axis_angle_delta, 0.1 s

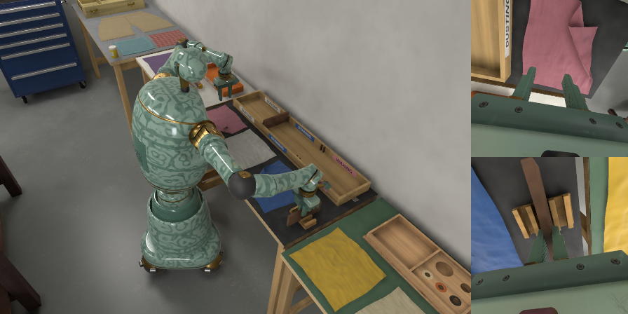R 351 -575 58, 0 -1 -100, -2 -100 1, 11. L 418 197 153, 0 0 -100, -100 -2 0, 46. Base. Camera -321 -1174 1155, 37 63 -68, 86 -50 1

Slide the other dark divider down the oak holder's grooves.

right position: -0.1 0.0 1.0; gripper: 0.0
left position: 0.0 0.0 0.0; rotation: -0.06 -0.06 1.00 0.1
base: 0.0 0.0 0.0
